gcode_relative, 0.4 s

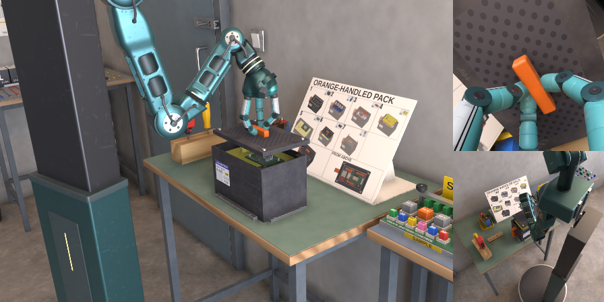R 340 -193 215, 0 -1 -100, -20 98 -1, 7, tips 0 -6 150, 20 12 151, -5 3 151. Base. Camera -684 -940 630, 71 61 -35, 63 -77 -7

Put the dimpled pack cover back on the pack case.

G91 G1 X4.3 Y10.5 Z-8.5 A0.1 B0.2 C1.2 S31.2
